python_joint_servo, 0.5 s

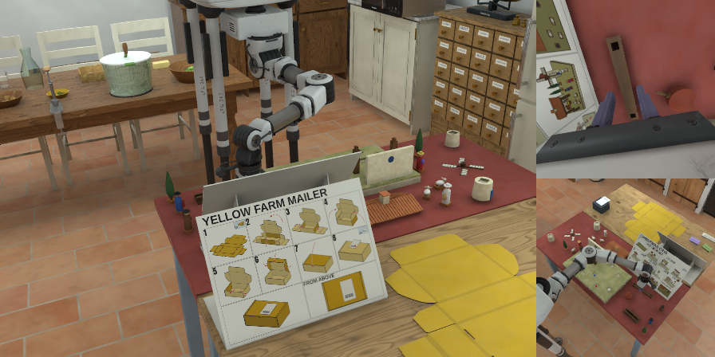R joints -11 89 96 79 90 84 19, 767 -287 46, 0 -1 -100, -100 -5 0, 38. Torso joints 636. Base. Camera 2059 -751 847, -82 33 -46, 40 92 -5
arm.servo_j([-0.191, 1.548, 1.669, 1.377, 1.571, 1.463, 0.332])
arm.gripper.move(0.038)
torso.move(0.636)
base.move(0.000, 0.000, 0.000)

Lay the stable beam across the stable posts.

arm.servo_j([-0.184, 1.506, 1.704, 1.361, 1.604, 1.420, 0.334])
